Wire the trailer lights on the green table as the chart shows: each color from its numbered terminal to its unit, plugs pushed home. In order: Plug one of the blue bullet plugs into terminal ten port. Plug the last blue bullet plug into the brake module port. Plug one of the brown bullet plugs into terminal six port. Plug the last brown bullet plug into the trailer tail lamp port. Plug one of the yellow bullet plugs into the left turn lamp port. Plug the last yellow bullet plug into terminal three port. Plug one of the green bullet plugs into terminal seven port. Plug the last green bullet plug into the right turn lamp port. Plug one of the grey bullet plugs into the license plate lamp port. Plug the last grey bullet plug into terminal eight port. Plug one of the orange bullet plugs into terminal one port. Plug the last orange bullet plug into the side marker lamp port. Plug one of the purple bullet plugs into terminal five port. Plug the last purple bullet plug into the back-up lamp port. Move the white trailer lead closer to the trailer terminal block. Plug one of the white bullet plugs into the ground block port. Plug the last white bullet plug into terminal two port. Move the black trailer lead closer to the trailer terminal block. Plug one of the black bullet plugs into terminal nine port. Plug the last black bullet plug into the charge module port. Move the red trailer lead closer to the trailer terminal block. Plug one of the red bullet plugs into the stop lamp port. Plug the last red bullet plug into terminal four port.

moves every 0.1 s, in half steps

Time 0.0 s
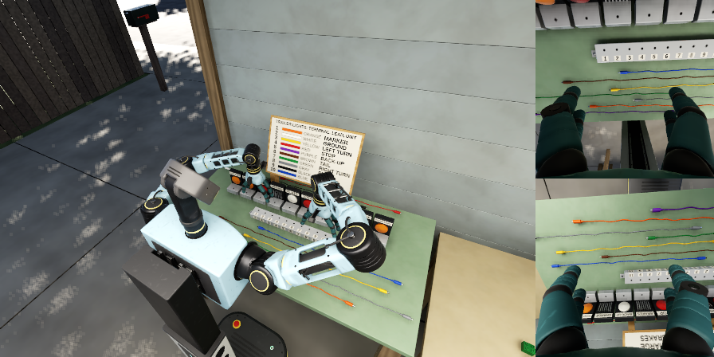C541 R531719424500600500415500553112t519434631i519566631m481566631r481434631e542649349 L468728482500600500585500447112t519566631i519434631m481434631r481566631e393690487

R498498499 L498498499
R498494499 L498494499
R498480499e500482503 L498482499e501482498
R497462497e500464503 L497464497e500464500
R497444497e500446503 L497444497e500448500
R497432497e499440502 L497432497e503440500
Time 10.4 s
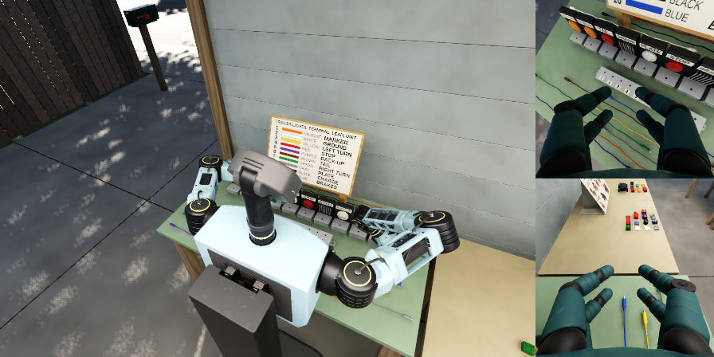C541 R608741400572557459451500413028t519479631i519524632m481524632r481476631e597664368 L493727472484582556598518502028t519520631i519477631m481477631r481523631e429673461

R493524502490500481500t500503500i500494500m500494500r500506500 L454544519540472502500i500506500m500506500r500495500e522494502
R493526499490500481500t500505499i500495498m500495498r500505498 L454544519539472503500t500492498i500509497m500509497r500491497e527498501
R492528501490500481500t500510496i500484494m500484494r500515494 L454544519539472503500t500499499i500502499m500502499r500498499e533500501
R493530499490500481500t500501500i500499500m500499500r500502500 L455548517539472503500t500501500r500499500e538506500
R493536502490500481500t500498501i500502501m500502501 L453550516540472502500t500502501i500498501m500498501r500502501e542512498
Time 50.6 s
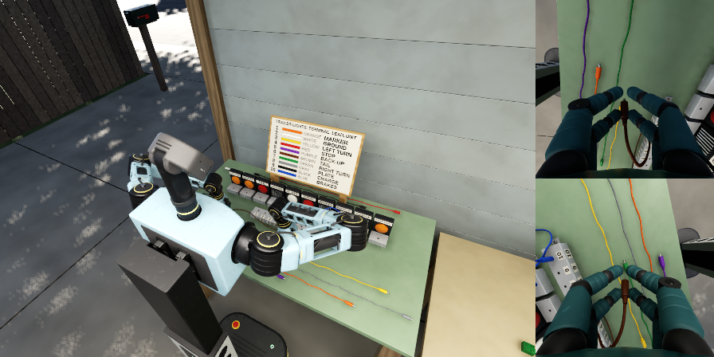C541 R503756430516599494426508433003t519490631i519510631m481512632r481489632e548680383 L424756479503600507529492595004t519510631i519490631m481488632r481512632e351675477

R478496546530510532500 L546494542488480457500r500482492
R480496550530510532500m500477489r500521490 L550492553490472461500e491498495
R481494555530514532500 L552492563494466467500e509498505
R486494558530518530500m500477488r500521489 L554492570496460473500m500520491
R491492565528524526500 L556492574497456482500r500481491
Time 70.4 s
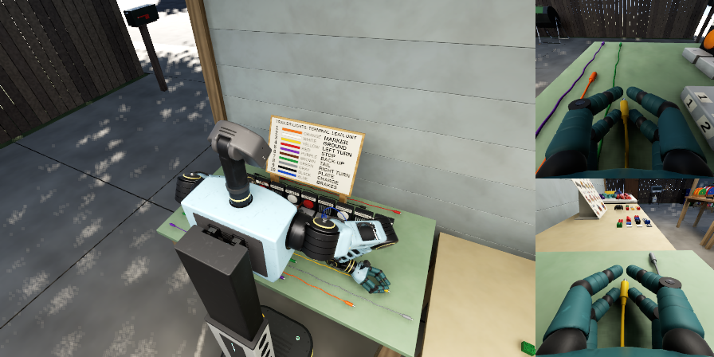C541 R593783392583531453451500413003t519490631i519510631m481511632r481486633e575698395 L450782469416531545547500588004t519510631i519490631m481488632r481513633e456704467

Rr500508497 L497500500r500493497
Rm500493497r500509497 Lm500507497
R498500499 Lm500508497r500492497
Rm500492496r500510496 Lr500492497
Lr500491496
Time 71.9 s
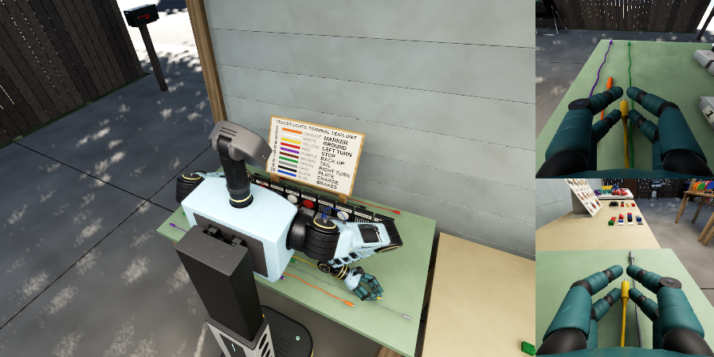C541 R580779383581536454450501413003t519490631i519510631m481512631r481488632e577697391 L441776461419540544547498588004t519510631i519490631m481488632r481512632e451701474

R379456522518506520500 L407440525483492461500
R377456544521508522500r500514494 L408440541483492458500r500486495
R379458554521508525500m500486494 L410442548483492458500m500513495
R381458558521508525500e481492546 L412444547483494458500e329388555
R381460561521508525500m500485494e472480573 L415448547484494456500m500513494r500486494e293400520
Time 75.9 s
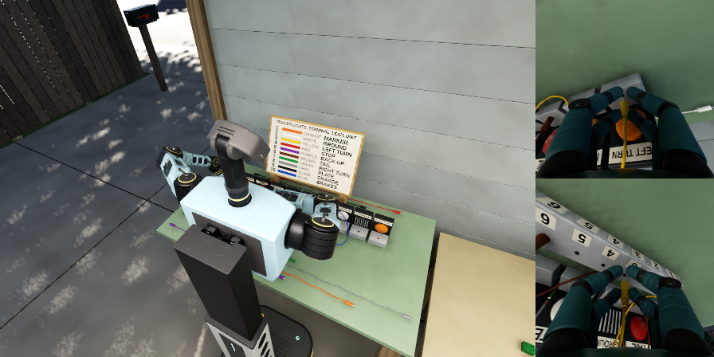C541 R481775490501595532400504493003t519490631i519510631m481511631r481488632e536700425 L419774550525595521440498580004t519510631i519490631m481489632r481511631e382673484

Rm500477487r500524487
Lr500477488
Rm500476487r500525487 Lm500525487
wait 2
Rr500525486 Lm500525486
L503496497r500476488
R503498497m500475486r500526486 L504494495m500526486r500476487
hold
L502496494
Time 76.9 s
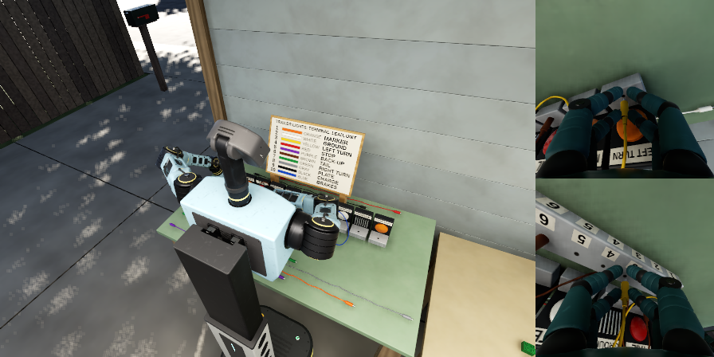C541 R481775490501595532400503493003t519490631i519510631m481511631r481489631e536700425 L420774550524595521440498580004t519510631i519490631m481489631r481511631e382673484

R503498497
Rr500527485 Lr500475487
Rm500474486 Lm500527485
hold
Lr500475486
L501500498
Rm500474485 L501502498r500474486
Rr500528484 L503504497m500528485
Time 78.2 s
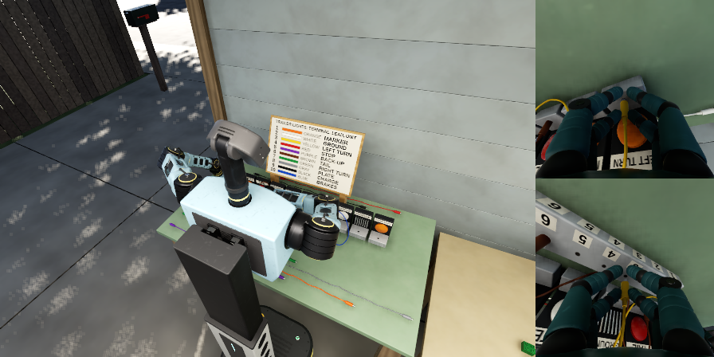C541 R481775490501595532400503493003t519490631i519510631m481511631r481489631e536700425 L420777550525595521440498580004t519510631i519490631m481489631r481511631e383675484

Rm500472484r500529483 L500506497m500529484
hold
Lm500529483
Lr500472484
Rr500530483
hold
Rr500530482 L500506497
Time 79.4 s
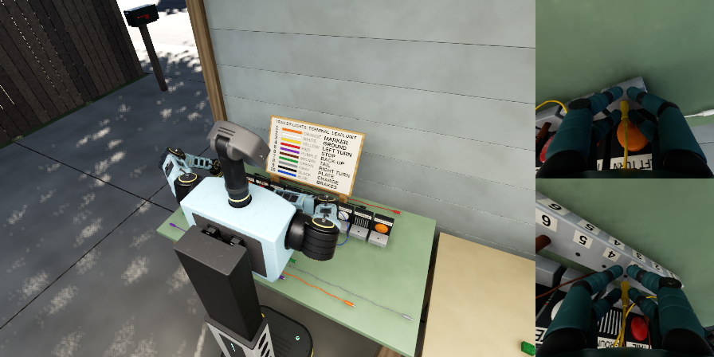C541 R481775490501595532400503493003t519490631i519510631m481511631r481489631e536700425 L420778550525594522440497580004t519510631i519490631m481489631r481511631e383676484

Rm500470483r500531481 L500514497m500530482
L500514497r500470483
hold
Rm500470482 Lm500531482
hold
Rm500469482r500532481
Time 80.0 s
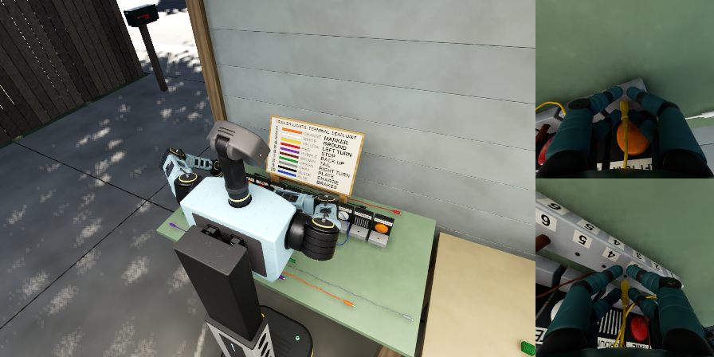C541 R481775490501595532400503493003t519490631i519510631m481511631r481489631e536700425 L420779550525594522440498580004t519510631i519490631m481489631r481511631e384676484

hold
Rr500532480 Lr500469482
R500500500m500469481
R499502502
R499504502 Lm500532481
R500506500m500468481
R500506500
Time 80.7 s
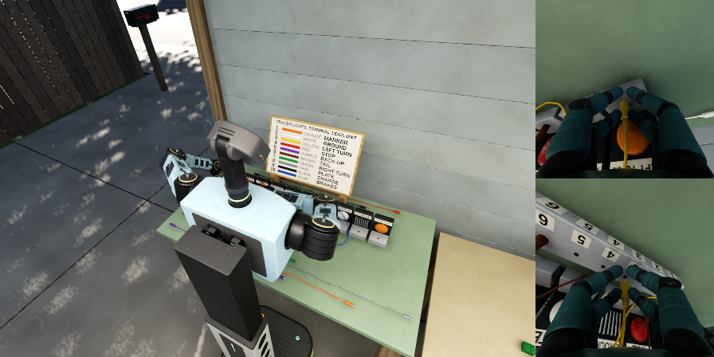C541 R481776490501595532400503493003t519490631i519510631m481511631r481489631e535700425 L420779550525594522440498580004t519510631i519490631m481489631r481511631e384676484

R500506500r500533480
R500508500m500468480r500533479 Lr500468482
R501510498
R501512498m500467480 Lr500468481
R501512498 Lm500533481
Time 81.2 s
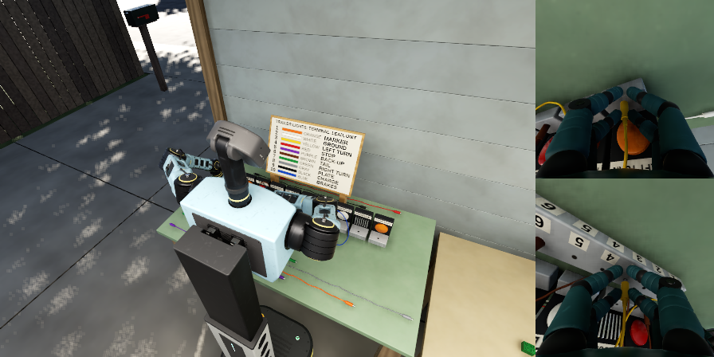C541 R481778491501595532400503493003t519490631i519510631m481511631r481489631e535701425 L420779550525594522440498580004t519510631i519490631m481489631r481511631e384676484

hold
R501508498m500467479 Lr500467481
hold
Lm500533480
Rr500534478 Lr500467480
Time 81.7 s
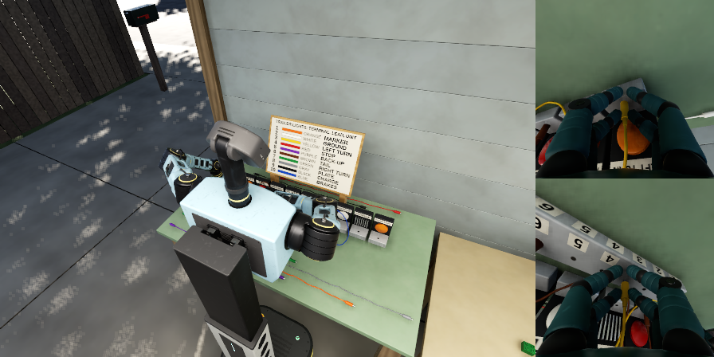C541 R481778490501594533400503493003t519490631i519510631m481511631r481489631e534701425 L420779550525594522440498580004t519510631i519490631m481489631r481511631e384677485

Rm500466479
R500504500497500500500
R500506500491500498500
R500506500486500499500m500466478 Lm500534480r500466480
R501506498483500499500 Lm500534479r500466479
R501506498483500499500
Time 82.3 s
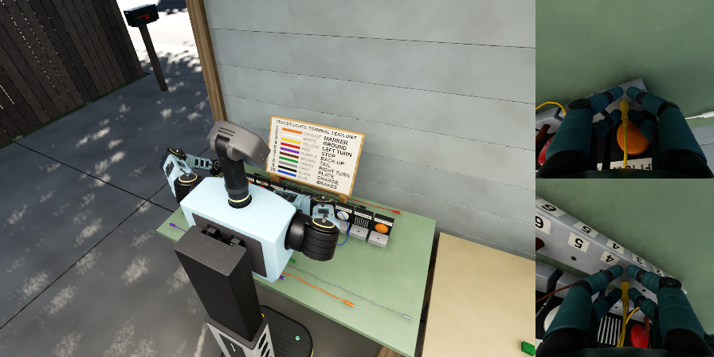C541 R481778491502596528400504493003t519490631i519510631m481511631r481489631e532701425 L420779550525594522440498580004t519510631i519490631m481489631r481511631e384677485

R501508498480500499500
R501510498480502499500m500465478
R503514497
R501516496r500535477
R501516496
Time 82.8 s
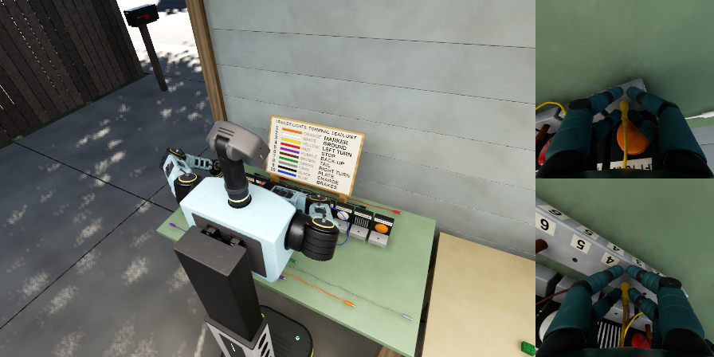C541 R481779490502598518400503493003t519490631i519510631m481511631r481489631e528700427 L420779550525594522440498580004t519510631i519490631m481489631r481511631e384677485

R501512496m500465477 Lm500535478r500465478
hold
hold
R501504496t500505500i500496501m500482492r500518492 L500500497t500495500i500505500m500518492r500482492
R503498497i500496500m500494498r500506498 L500496497m500506498r500494498
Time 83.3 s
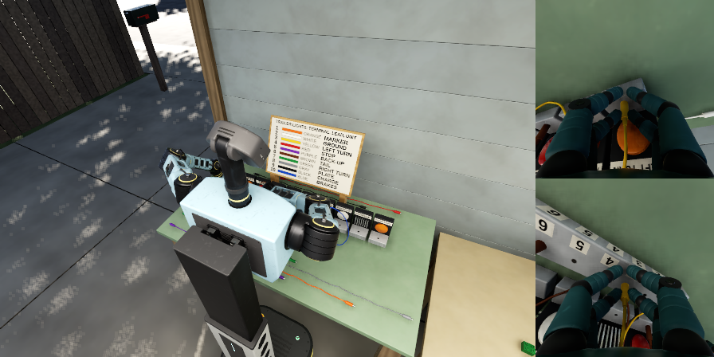C541 R481779490502598518400503494002t519491631i519510631m481511631r481489631e528700426 L420779550525594522440498580002t519509631i519491631m481489631r481511632e384676485

R503496497t500505500i500495500m500498499r500502499 L501494498t500495500i500505500m500502499r500498499
Rt500500499i500500499m500497499r500503499 Lt500501499i500500499m500504498r500496498
Rt500497499i500502499m500498499r500502499 Lt500504500i500498499m500503499r500498499
R501498496t500492499i500507499m500502499r500498499 Lt500508500i500493499m500499499r500502499
Rt500490500i500509500m500504499r500495499 Lt500509500i500490500m500496499r500505499
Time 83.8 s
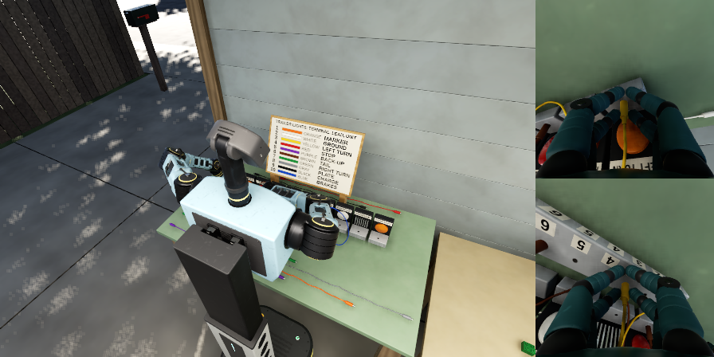C541 R481779490502598517400503494002t519491631i519510631m481513632r481487632e529700427 L420778550524595521440498580003t519510631i519491631m481486632r481513632e384676484

Rt500491500m500504499 Lt500507500m500496499r500505499
Rm500504500 Lm500496499r500504500
Rt500498500m500502500 Lt500502500m500498500
hold
R501494496 L498494496
R502474491 L495470493
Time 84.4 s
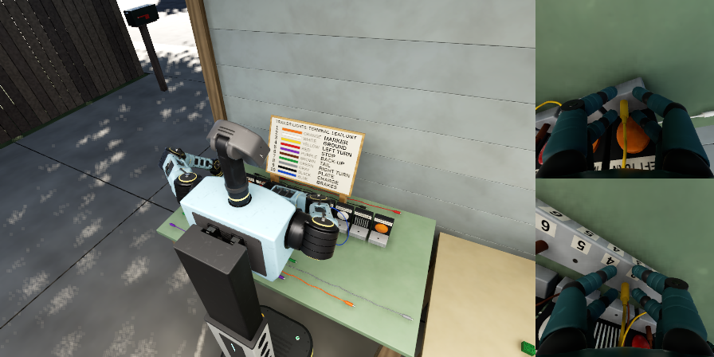C541 R481778490502599517400503494018t519482631i519517631m481518631r481482631e529700427 L420778550524595521440498580019t519517631i519482631m481482631r481518631e384676484

R501448486 L489440488
R502416478 L485404483
R506396471498498499500 L479382478499502502500
R513390462493496497500 L477384474498506512500
R522398454486492491500 L476402470497512523500
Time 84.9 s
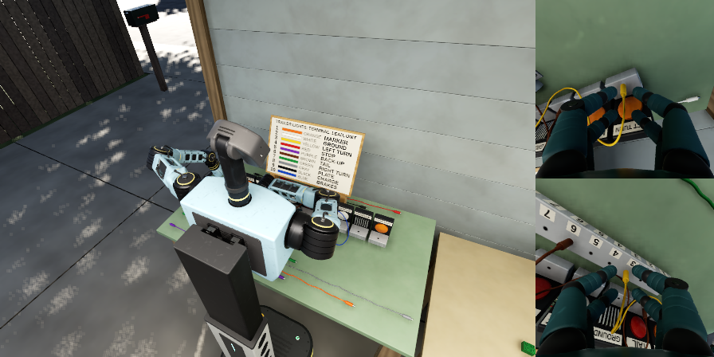C541 R482763486502599517400504493018t519482631i519517631m481518631r481482631e538694428 L416761547523595521441497581019t519518631i519482631m481482631r481518631e373668478

R531424446477486487500 L476430470498518534500
R539448442470482483500 L477454471496522540500
R546468440467480481500 L480470474496522543500
R546476440465480479500 L483480473495524545500
R548482438464480478500 L484484472496524546500
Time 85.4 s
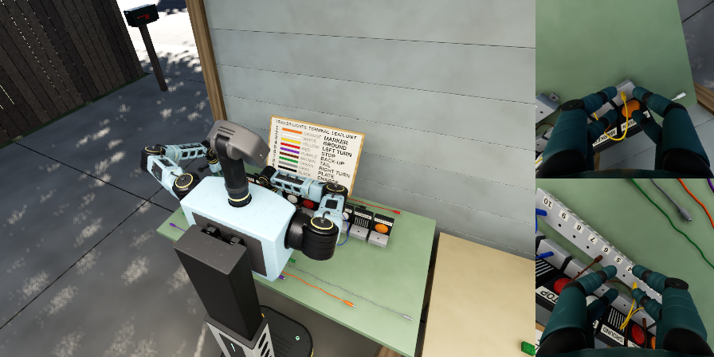C541 R489751475512599500403512480018t519482631i519517631m481518631r481482631e543689428 L411751542500598517455485588019t519518631i519482631m481482631r481518631e370665475

R546486440464480478500 L486488470495524547500
R548490441464478478500e499482507 L486490470496524546500
R547492443464478478500e498476509 L487490471496522546500e522502520
R547494443465478477500e498468512 L489492473496524546500
R547494443465478477500e496466512 L489494473496524546500
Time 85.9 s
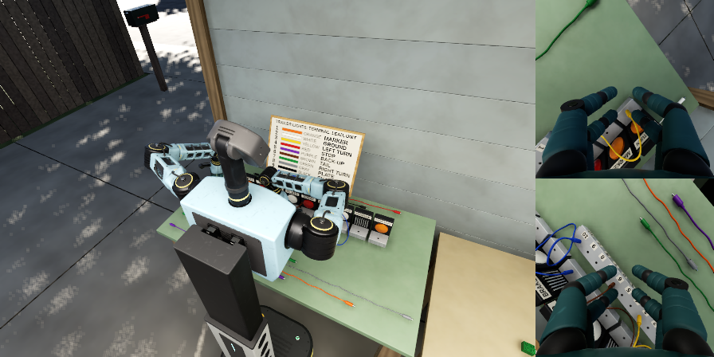C541 R499749463528594479410519462018t519482631i519517631m481518631r481482631e544685429 L408749536472594517477476594019t519518631i519482631m481482631r481518631e373665478

R544494443464480478500e493468512 L489496473496524546500e525508520
R545494444465480479500e493464512 L489496473496522546500
R544496443465480479500e491468511 L489496473496522546500
R545496444465478479500e488468511 L490496471496522546500
R545496444464480478500e483472512 L490496471497524544500
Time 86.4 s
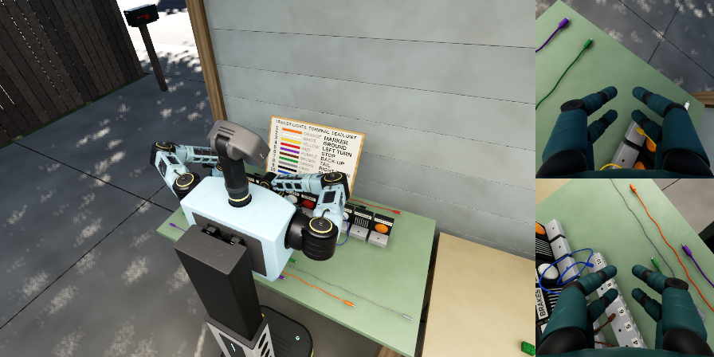C541 R508748451546581464420520444018t519482631i519517631m481518631r481482631e544678431 L404748532447582522501475597019t519518631i519482631m481482631r481518631e378666482

R544496443464480478500e480472512 L491498470497524544500
R544498443465480477500e478476511 L488498470496524543500
R544500443466478478500e476476511 L490500468495522545500
R543500444466478478500e474484510 L490500468496522546500
R543502444465480479500e479494506 L489502466496522546500
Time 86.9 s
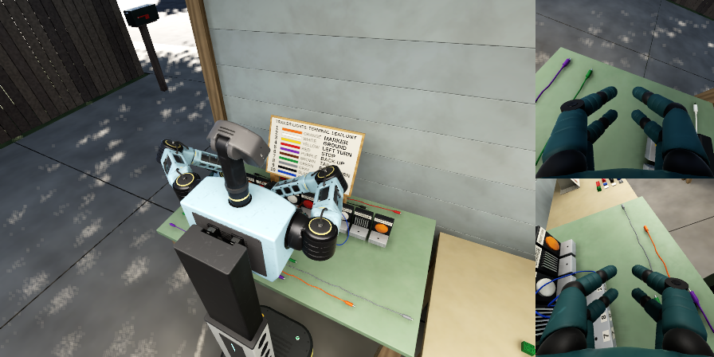C541 R517747440563563454432516428018t519482631i519517631m481518631r481482631e540673433 L402747526428563531525482595019t519518631i519482631m481482631r481518631e384667486

R543504444465480479500 L488506464497524544500
R544506443465480479500 L486508460497524544500
R541508443465480479500 L483512455497524544500
R540514445468480479500 L479518450496522543500
R535528451471482482500 L471534438496516533500
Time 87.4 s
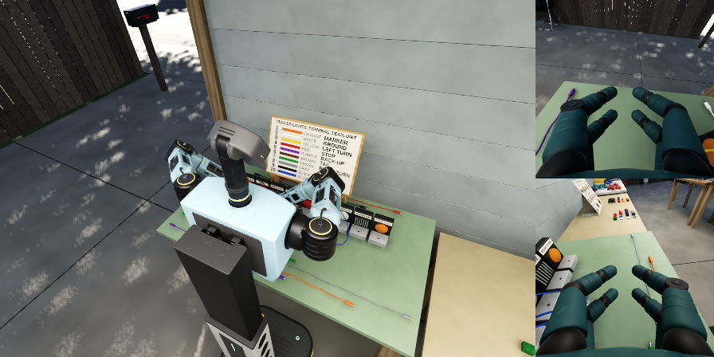C541 R526748429577541452445506417018t519482631i519517631m481518631r481482631e538676434 L398749518419539543545495589019t519518631i519482631m481482631r481518631e391671489

R527542460477486487500 L464548430498510522500
R517552475486490491500 L465550433
R509550486e485548490 L471542443
R503536493498498499500 L483526463
L492512481
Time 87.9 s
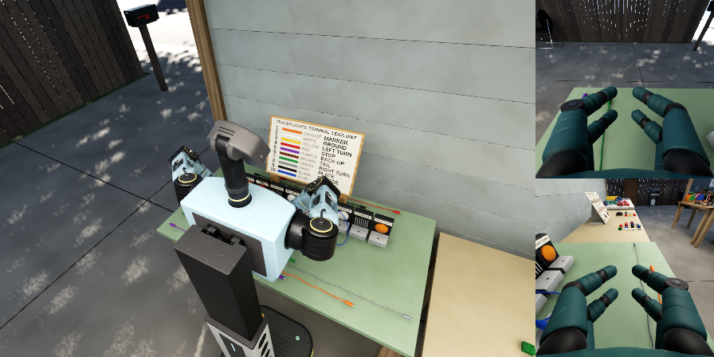C541 R530757424583530453451500413018t519482631i519517631m481518631r481482631e534685432 L392757507417531547549500587019t519518631i519482631m481482631r481518631e393678489

hold
hold
hold
hold
hold
B499504500
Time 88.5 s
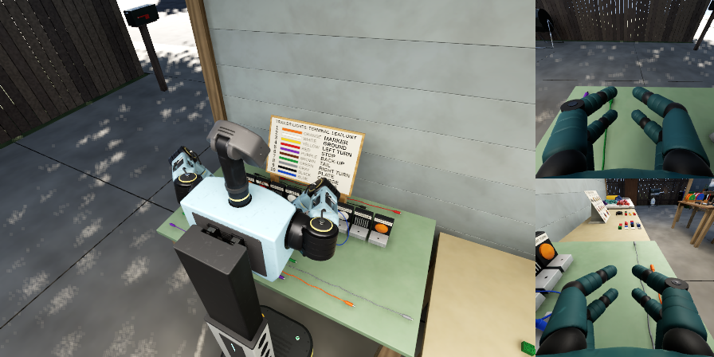C541 R530758424583531453451500413018t519482631i519517631m481518631r481482631e534686432 L391758506417531547549500587019t519518631i519482631m481482631r481518631e393679489

B497514500
B495527500
L493502499500500500500 B492539499
B491547499
B490550500
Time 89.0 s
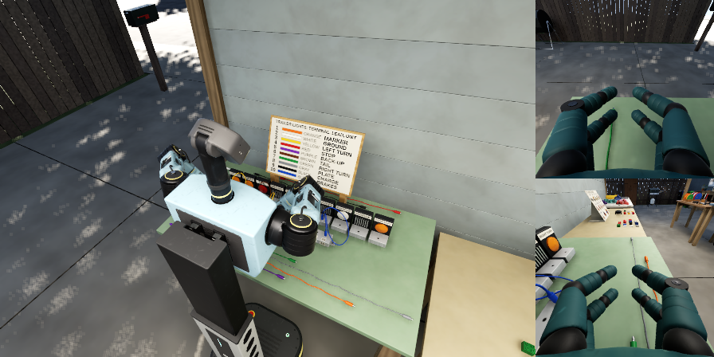C541 R513758429583531453451500413018t519482631i519517631m481518631r481482631e520686436 L375758512417531547549500587019t519518631i519482631m481482631r481518631e379679493

B491546500
B493536500
B496522499
hold
hold
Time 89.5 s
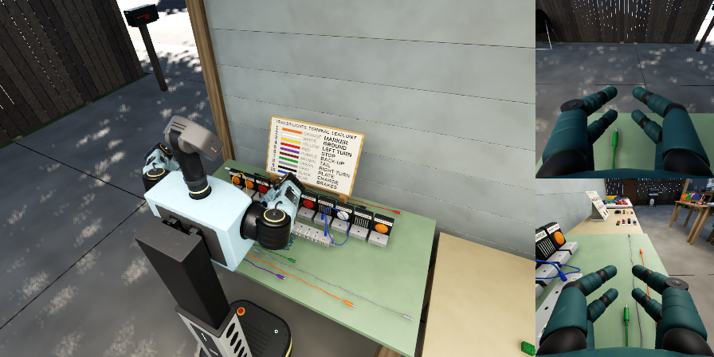C541 R501758433583531453451500413018t519482631i519517631m481518631r481482631e506686441 L362758516417531547549500587019t519518631i519482631m481482631r481518631e365679499

hold
hold
hold
hold
hold
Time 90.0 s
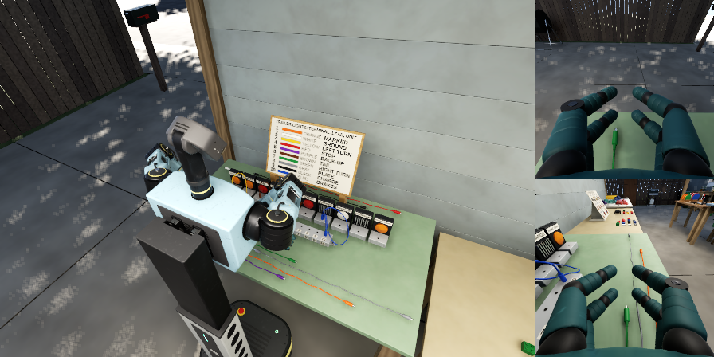C541 R501758433583530453451500413018t519482631i519517631m481518631r481482631e505686441 L362758516417531547549500587019t519518631i519482631m481482631r481518631e365679498

hold
hold
hold
hold
R500520497 L496520492
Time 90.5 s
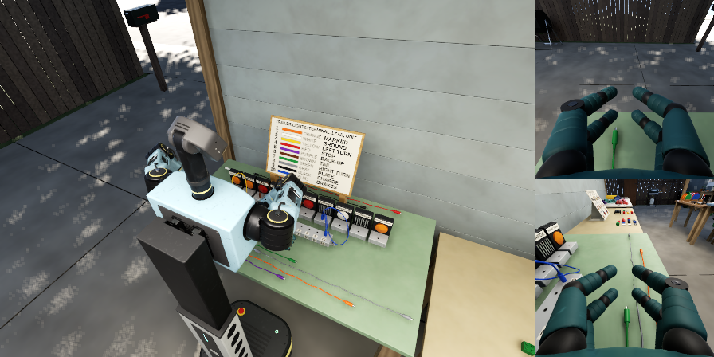C541 R501758433583531453451500413018t519482631i519517631m481518631r481482631e505686441 L363758516417531547549500587019t519518631i519482631m481482631r481518631e365679498

R501546496 L494544488
R501576493e476564478 L490574481
R501596493502502501500e474582466 L488592477500498500500
R501600493e474592456 L486600476
R501596493e471590450 L489596478
